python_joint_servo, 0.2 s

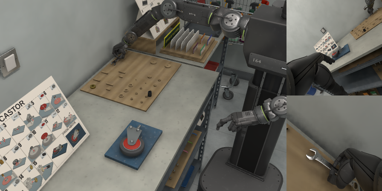R joints 44 98 -124 52 154 -8 13, 87 -839 16, 0 0 -100, 7 -100 0, 3, tips 15 27 91, 15 47 92, 5 38 53, -8 36 47, -19 35 43. L joints 94 36 -114 119 38 -23 53, 448 -34 145, 14 -26 -95, -42 86 -30, 81, tips 13 10 103, 20 -86 105, 5 -90 106, -8 -34 55, -18 -33 50. Torso joints 771. Base. Camera 1311 148 938, -66 -44 -61, -55 83 0
right.servo_j([0.772, 1.703, -2.160, 0.907, 2.681, -0.134, 0.233])
right.gripper.move(0.003)
right.move_thumb(0.015, 0.027, 0.091)
right.move_index(0.015, 0.047, 0.092)
right.move_middle(0.005, 0.038, 0.053)
right.move_ring(-0.008, 0.036, 0.047)
right.move_little(-0.019, 0.035, 0.043)
left.servo_j([1.643, 0.633, -1.981, 2.079, 0.669, -0.409, 0.926])
left.gripper.move(0.081)
left.move_thumb(0.013, 0.010, 0.103)
left.move_index(0.020, -0.086, 0.105)
left.move_middle(0.005, -0.090, 0.106)
left.move_ring(-0.008, -0.034, 0.055)
left.move_little(-0.018, -0.033, 0.050)
torso.move(0.771)
base.move(0.000, 0.000, 0.000)

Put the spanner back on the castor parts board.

right.servo_j([0.767, 1.702, -2.156, 0.907, 2.678, -0.134, 0.237])
right.gripper.move(0.000)
right.move_thumb(0.017, 0.037, 0.086)
right.move_index(0.017, 0.039, 0.087)
right.move_ring(-0.008, 0.036, 0.048)
right.move_little(-0.018, 0.035, 0.043)
left.gripper.move(0.080)
left.move_index(0.020, -0.089, 0.104)
